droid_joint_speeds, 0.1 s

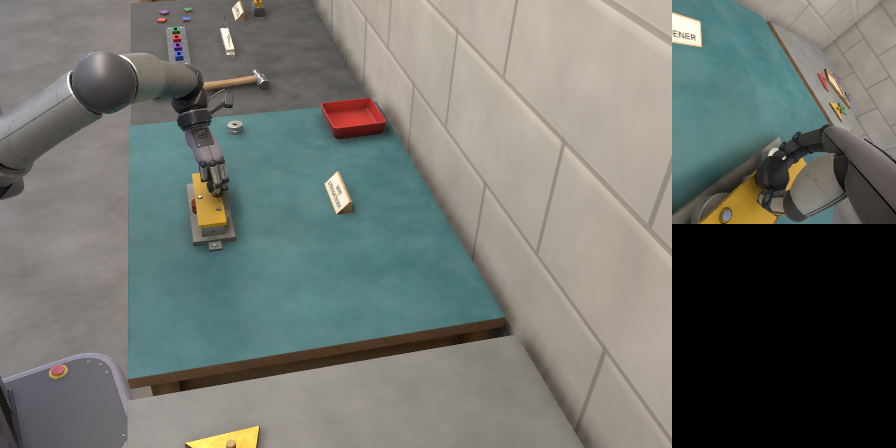R joints 132 28 44 107 103 94 -30, 455 -169 68, -1 0 -100, -1 -100 0, 31, tips 11 17 104, 20 61 105, 6 60 105, -8 34 48. Torso joints 691. Base. Camera 137 -1276 830, 37 70 -60, 89 -46 1

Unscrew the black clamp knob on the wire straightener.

[0.35, 0.66, -0.17, 0.80, -1.08, -0.78, -1.48, 0.80, 0.000, 0.000, 0.000, 0.000, 0.000, 0.000, 0.000, 0.000, 0.000, 0.000, 0.000, 0.000, 0.000, 0.000, 0.000, 0.00]
